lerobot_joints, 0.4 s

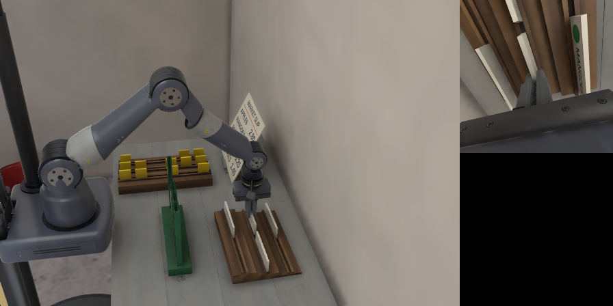R joints -1 60 69 0 50 -91, 602 13 72, 0 0 -100, -100 -3 0, 5. Torso joints 533. Base. Camera 295 -1202 1135, 16 82 -55, 98 -18 2
{"j1.pos": -1.3, "j2.pos": 60.4, "j3.pos": 69.4, "j4.pos": 0.2, "j5.pos": 50.1, "j6.pos": -90.8, "grip.pos": 4, "t1.pos": 533.1, "forward.pos": 0.0, "left.pos": 0.0, "turn_left.pos": 0.0}

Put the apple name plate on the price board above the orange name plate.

{"j1.pos": -2.0, "j2.pos": 47.8, "j3.pos": 75.2, "j4.pos": 0.0, "j5.pos": 56.8, "j6.pos": -70.6, "grip.pos": 0, "t1.pos": 533.2, "forward.pos": 0.0, "left.pos": 0.0, "turn_left.pos": 0.0}
